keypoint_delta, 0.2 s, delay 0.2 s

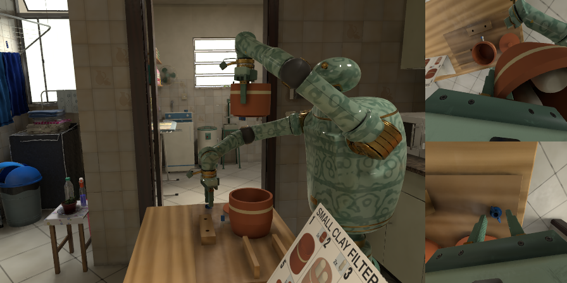R -25 504 1249, 0 100 0, -32 0 95, 42. L 121 49 1135, -2 100 -5, 41 5 91, 10. Base. Camera 540, 0 18 98, 100 2 0

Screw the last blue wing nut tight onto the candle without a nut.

R501493499499500500499500500 L500495497499499498507501516 B500500500
